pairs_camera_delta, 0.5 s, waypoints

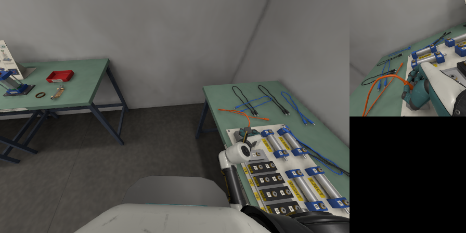R 394 72 655, 13 -41 90, 99 11 -9, 1, tips 19 35 106, 18 57 109, 6 45 62, -10 43 56, -22 42 51. Base. Head 2 52. Camera 644, 0 -61 -79

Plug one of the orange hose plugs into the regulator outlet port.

position x=-1 y=+11 z=-5 rotation rx=-0.2 ry=-0.1 rz=+0.6 grip=-1 thumb thumb_x=+0 thumb_y=+21 thumb_z=-15 index index_x=+5 index_y=-21 index_z=-18 middle middle_x=+0 middle_y=+0 middle_z=+0 ring ring_x=+0 ring_y=-1 ring_z=+0 little little_x=+1 little_y=-1 little_z=+1 | base forward=+0 left=+0 turn_left=+0.0
